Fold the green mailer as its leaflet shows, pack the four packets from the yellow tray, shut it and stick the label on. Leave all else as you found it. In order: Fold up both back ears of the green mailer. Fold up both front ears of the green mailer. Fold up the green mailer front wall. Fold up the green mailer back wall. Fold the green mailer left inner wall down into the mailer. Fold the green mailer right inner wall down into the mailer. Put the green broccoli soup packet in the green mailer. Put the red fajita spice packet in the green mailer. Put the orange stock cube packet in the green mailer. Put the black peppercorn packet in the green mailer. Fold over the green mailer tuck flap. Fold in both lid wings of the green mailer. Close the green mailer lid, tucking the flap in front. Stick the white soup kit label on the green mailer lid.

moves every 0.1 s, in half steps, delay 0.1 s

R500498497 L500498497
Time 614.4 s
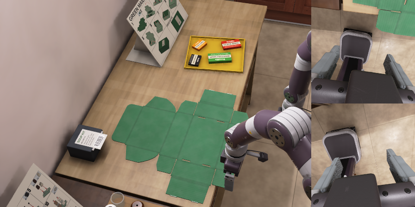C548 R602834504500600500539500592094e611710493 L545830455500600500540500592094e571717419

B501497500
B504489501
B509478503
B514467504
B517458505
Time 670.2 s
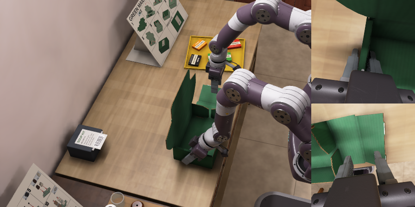C548 R543843578497600493535508593045e582732563 L506865499443582506534517592022e551749487

hold
R505486540514500507534
R510476573528500517500
R508480559527502526500
R503492522522502529500
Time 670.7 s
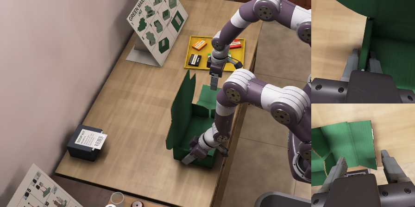C548 R544841586491600502535501594079e585729564 L506865499443582506534517592022e551749487

R499498503518500531500
R499498498517500529500
R501496502515500526500
R503498501514500524500
R503502505511500524500
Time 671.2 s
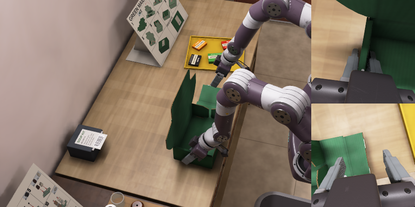C548 R544839589467592519537494593079e591726561 L506865499443582506534517592022e551749487

R507512522507500517500
R508522538502498511500
R511526546498498508500
R510524548496498508500
R509526554497500509500 L500512500497500507500
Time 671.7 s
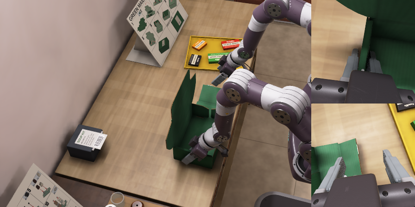C548 R546843596454586523536495593079e593731567 L506865499443582506534517592022e551749487

R511530564498500511500
R511528560498498511500
R508514533
R504504509501500502500
R500498500
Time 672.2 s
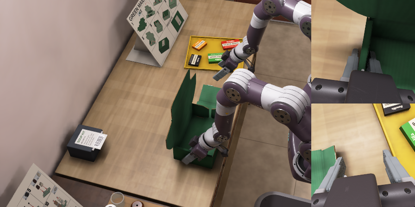C548 R548850609447582520535501594079e595739580 L506865500443582506534517592022e551749487

hold
hold
hold
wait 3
R496498498
R496496498
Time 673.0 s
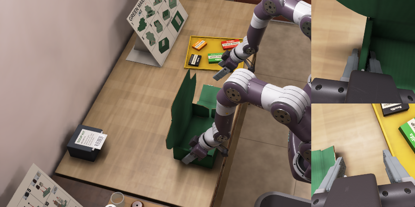C548 R548850609447582520536500593079e595739580 L506865500443582506534517592022e551749487

hold
hold
R501530490
R501556483500502500500
R499546477
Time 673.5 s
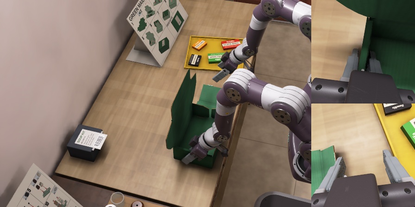C548 R548854608447582520536500593079e594740580 L506865500443582506534517592022e551749487

R495514474
R492490477
R491482475
R488484467
R483488456
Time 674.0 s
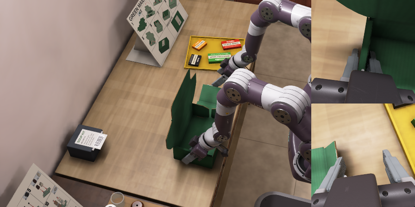C548 R546855603447582521537500593078e591743577 L506865500443582506534517592022e551749487

R481494446
R479492442
R479482442
R479472442
R478462445
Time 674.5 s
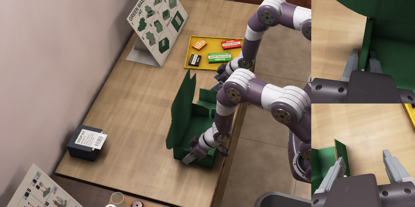C548 R541851589447582521537500593079e588739567 L506865500443582506534517592022e551749487

R477458443
R477464443
R476472442
R478484441
R476490439
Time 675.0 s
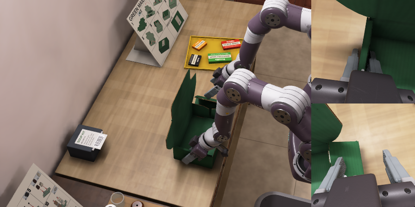C548 R535842574447582521537500593079e587731555 L506865500443582506534517592022e551749487

R476496439
R476500439
R479510442
R480518448
R487526466
